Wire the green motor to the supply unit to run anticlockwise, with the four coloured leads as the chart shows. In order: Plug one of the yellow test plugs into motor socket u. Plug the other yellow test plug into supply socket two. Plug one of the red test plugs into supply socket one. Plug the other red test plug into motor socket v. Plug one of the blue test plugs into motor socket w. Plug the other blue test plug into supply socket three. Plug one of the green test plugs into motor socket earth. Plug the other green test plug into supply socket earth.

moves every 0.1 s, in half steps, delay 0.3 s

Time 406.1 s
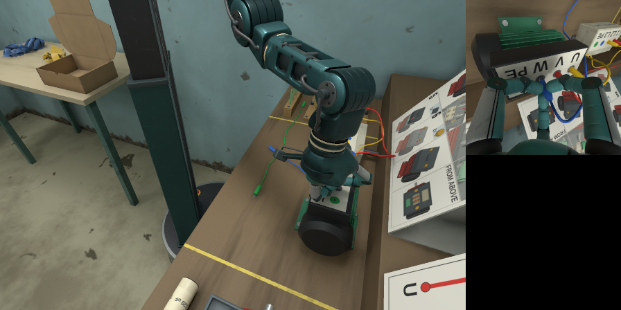C540 R552606347542587528571450549009t500490632i513507634m488507634e512537398

R497514501
Ri487492490
hold
hold
R501502498500500500500
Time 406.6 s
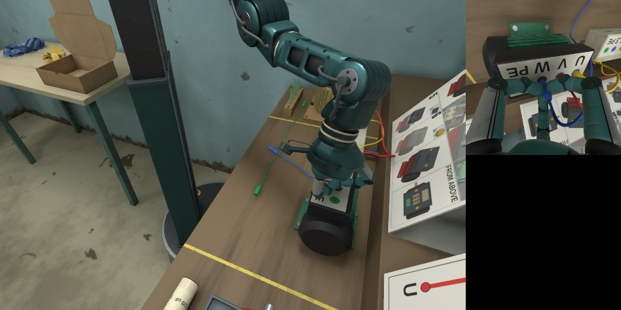C540 R552607347533592522576460552008t500491632i513507634m488507634e514538400

hold
Rm513493490
hold
R500500500
hold
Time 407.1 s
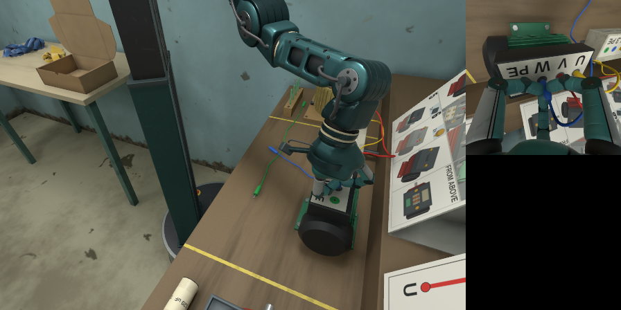C540 R552607347533592522576460552008t500491632i513507635m488507634e514538400

hold
hold
hold
Rt500502499i493496495m507496495
Rt500500499i499500500m501500500
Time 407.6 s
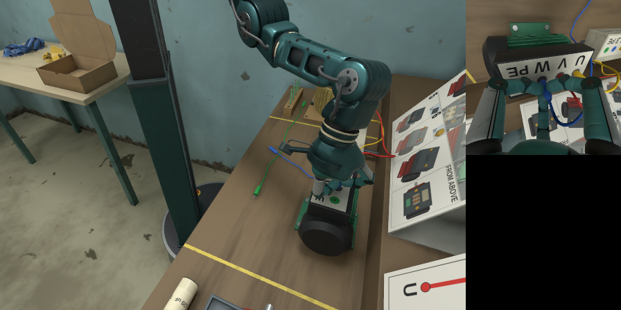C540 R552607347533592522576460552008t500491632i513507635m488507634e514538400

Rt500499500i501500500m499500500
Rt500498500i502501500m498501500
Rt500497501i502501500m498501500
hold
hold
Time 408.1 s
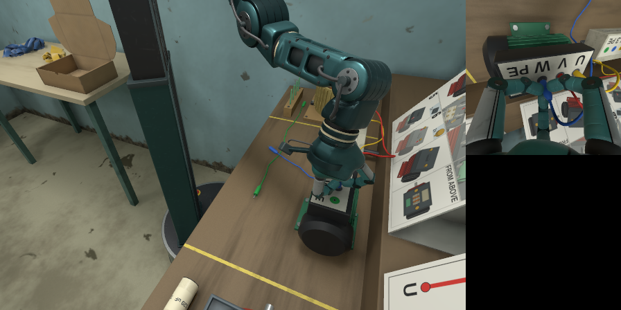C540 R552606347533592522576460552010t500491631i513508635m487507635e514538400

hold
R501498503494494508500t500497501
R504496506481486524500t500495503i500500501m499500501
R509494509472478535500t500495503
R513492511468476538500m499501501
R509492509476480531500t500503502i496498501m503498501
